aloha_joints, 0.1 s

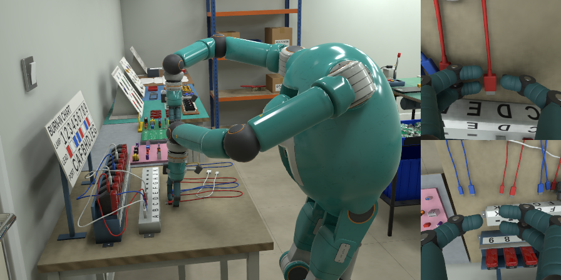R joints 96 65 -83 101 98 -81 -32, 477 -207 179, 3 1 -100, 3 100 1, 19, tips 0 -18 130, 12 17 131, -12 18 131. L joints 72 27 -68 80 62 -83 -21, 501 35 0, 12 1 -99, -6 100 0, 21, tips 0 20 129, 12 -18 130, -12 -19 131. Torso joints 481. Base. Camera 513 1313 587, -10 -95 -29, -99 12 -4
[1.261, 0.470, -1.180, 1.396, 1.083, -1.454, -0.358, 0.17, 0.000, 0.020, 0.129, 0.012, -0.018, 0.130, -0.012, -0.019, 0.131, 1.678, 1.131, -1.443, 1.763, 1.710, -1.406, -0.565, 0.15, 0.000, -0.018, 0.130, 0.012, 0.017, 0.131, -0.012, 0.018, 0.131, 0.481, 0.000, 0.000, 0.000]

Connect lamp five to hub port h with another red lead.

[1.259, 0.459, -1.175, 1.388, 1.072, -1.464, -0.299, 0.19, 0.000, 0.020, 0.129, 0.012, -0.021, 0.132, -0.012, -0.018, 0.131, 1.679, 1.132, -1.442, 1.763, 1.710, -1.406, -0.565, 0.15, 0.000, -0.018, 0.130, 0.012, 0.017, 0.131, -0.012, 0.018, 0.131, 0.481, 0.000, 0.000, 0.000]
